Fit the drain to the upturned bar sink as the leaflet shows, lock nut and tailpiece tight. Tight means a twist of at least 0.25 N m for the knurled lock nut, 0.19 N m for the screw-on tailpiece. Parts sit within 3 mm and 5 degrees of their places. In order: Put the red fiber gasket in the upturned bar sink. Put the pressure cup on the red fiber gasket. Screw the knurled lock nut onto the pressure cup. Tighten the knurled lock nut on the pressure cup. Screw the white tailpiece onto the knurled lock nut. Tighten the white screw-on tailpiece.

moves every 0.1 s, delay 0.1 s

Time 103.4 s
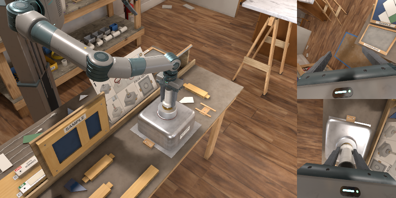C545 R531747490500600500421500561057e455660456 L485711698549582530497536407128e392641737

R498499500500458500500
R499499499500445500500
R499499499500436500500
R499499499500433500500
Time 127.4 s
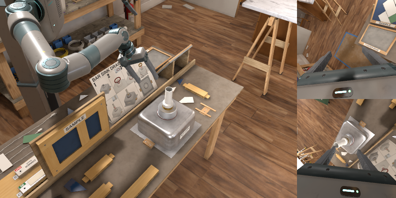C545 R505706490546589501414545525090e423643420 L485711698549582530497536407128e392642737

hold
hold
hold
hold
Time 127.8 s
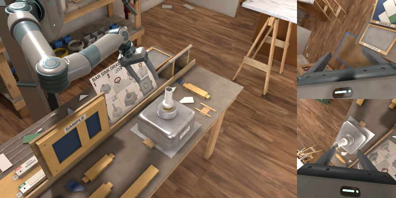C545 R505706490546589501414545525090e423643420 L485711698549582530497536407128e392642737

done
